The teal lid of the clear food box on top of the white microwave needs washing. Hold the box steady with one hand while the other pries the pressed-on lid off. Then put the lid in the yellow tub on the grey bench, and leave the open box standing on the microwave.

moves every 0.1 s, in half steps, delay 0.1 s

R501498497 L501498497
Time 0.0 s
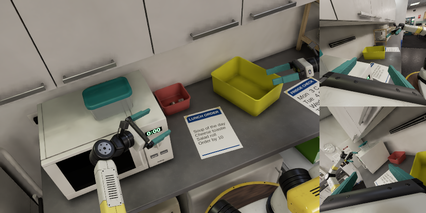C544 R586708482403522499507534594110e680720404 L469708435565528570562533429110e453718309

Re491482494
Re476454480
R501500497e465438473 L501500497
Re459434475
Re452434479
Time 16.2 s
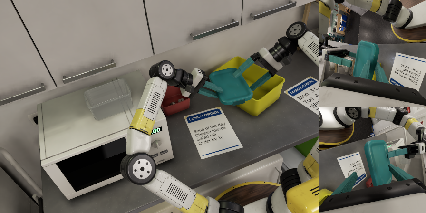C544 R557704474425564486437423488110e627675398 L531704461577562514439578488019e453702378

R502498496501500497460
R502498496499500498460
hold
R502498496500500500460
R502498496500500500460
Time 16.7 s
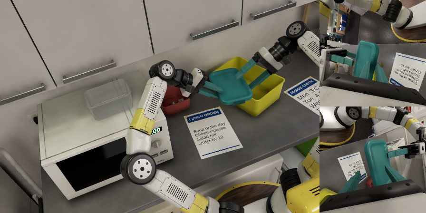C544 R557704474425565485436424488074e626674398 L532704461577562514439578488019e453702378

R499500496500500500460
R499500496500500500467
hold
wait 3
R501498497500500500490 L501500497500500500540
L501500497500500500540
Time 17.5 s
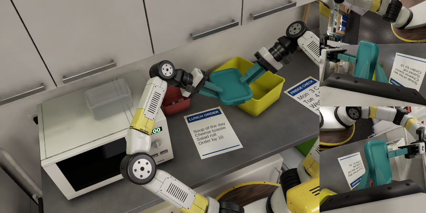C544 R557704473425565485436424489019e626674398 L532704461577562514439578488019e453702378

L499500496501500502540
L501498494501500502540
L502500496500502500540
L502500499500502500522
hold
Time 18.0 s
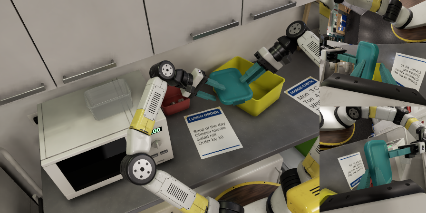C544 R557704474425565485436424489019e625674398 L532704461577562514439578488058e453702378

hold
R503502501500502500500 L494494495
R506508513500508500500 L483484492
R506516527499514498500 L467476491
R511524541501518497500 L453472488
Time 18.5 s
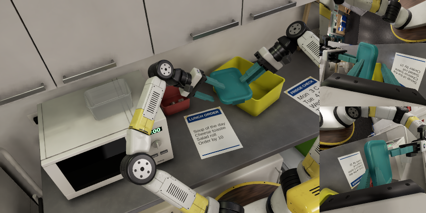C544 R558705475425565487436424490019e625674398 L530703461577562513439578489060e453702378

R514530556499524496500e462492512 L442480486
R517534568499528496500e492502520 L439496486
R517538575501532494500e529512529 L440508487
R520542583499534496500 L449512489
R523544586499536496500 L459514489
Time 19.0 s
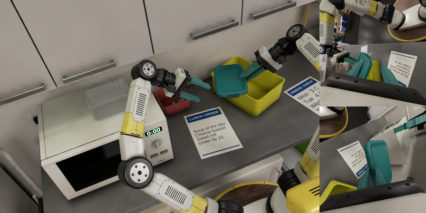C544 R561714492427568503432427507019e623674402 L514700458577562514439578489060e451704375

R523544586500538493500 L470512491
R523540586500538493500 L478506493
R523540586499536496500
R523542586499536496500
R524542585501536494500
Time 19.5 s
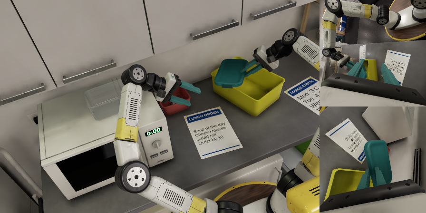C544 R567726516435572525435431531019e629679412 L506702457577562514439578489060e448707373

R524542585501536494500
R524544585498536494500e509526552
R524544581498536494500e514532556
R520540571501532494500e513532551
R515532558502524496500e510528544
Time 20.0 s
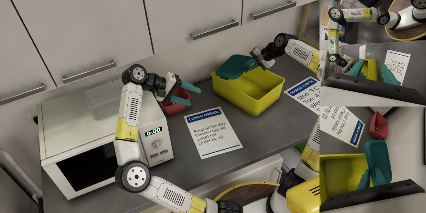C544 R574738539451576543445435552019e632685425 L507702457577562513439578489060e448707373

R511524541501518497500e508524536
R508516526502512499500e505518525
R505506511500506500500
R503500501500502500500
hold
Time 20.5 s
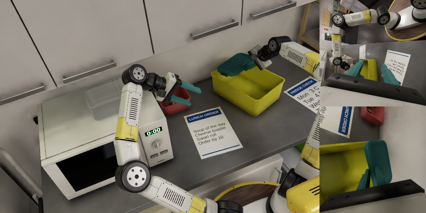C544 R577745550460577549452436560019e634690433 L507702457577562513439578489060e448707373

hold
R501516497e511512509
R500536500501500502500e521518513
R501554502e519520514
R499568498501500502500e516518516
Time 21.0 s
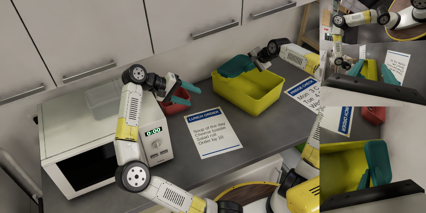C544 R577749550460577550452436560019e636691433 L507702457577562513439578489060e448707373

R501574497e511518517
R501576497e511520519
R501576497e513524523
R501574497e517530525
R501562497e516528523
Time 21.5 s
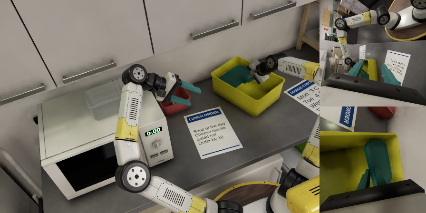C544 R576769550459576550452435560019e640696438 L507702457577562513439578489060e448707373

R502548499
R501534497
R501524497
R501510497
R501502497
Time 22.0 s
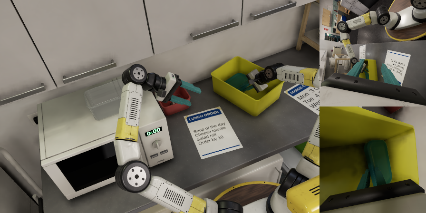C544 R577782550459576550452435560019e642701441 L507702457577562513439578489060e448707373

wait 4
R502496499
hold
hold
R499498498
hold
hold
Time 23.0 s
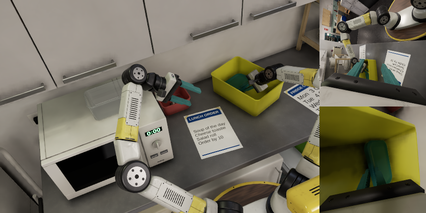C544 R576782551459576550452435560019e642701442 L507702457577562513439578489060e448707373

R501496497502500499536
hold
R501498497
hold
hold
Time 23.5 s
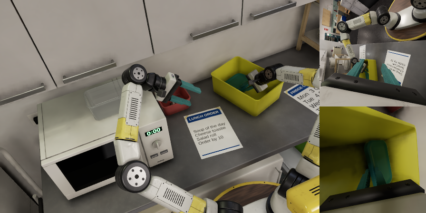C544 R576782551460576551452435559025e642701441 L507702457577562513439578489060e448707373

hold
hold
hold
R506488491
R514472481
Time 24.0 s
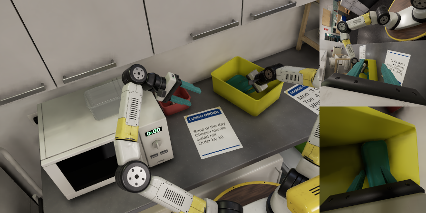C544 R577782550460576551452435559055e642701441 L507702457577562513439578489060e448707373

R522448473
R530422465
R527404465
R520398469
R515402465499500503500
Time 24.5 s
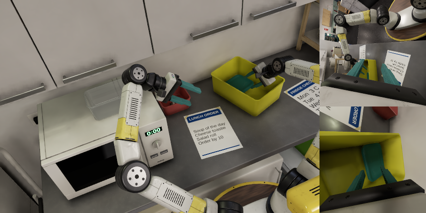C544 R583763543460576551452435559055e644694430 L507702457577562513439578489060e448707373

R515408451502500503500
R516420435504500502500
R513438423505500504500
R510452418503500505500e520486419
R509462421503498505500
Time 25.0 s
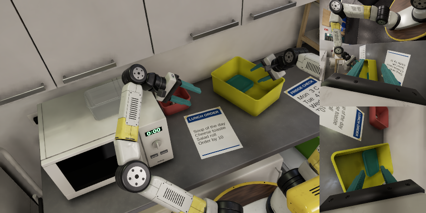C544 R586742527459574553454432558055e643684410 L507702457577562513439578489060e448707374

R510470433503498505500
R506478448503500505500
R502486464502500503500
R502494482
hold
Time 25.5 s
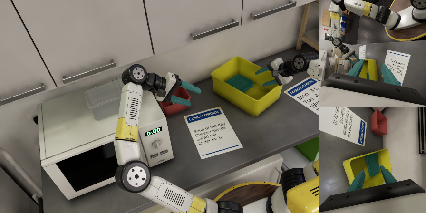C544 R587736513456571556456429555055e649684393 L507702457577562513439578489060e448707374

L501500497
hold
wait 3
R502500496
hold
hold
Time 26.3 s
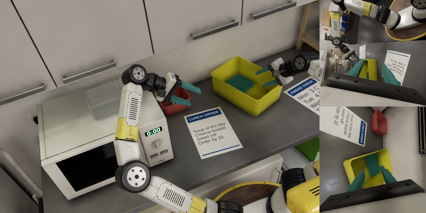C544 R588736513456571555456429555055e649685393 L507702457577562513439578489060e448707373

hold
hold
hold
hold
hold
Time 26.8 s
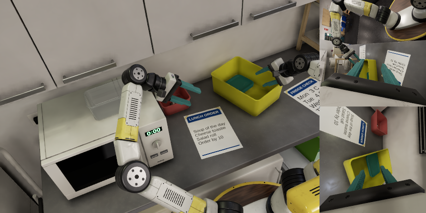C544 R588736513456571555456429555055e649685393 L507702457577562513439578489060e448707373

hold
hold
hold
hold
hold
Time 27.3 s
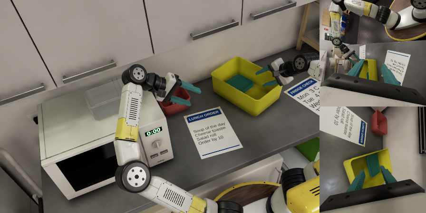C544 R588736513456571555456429555055e649685393 L507702457577562513439578489060e448707373

done
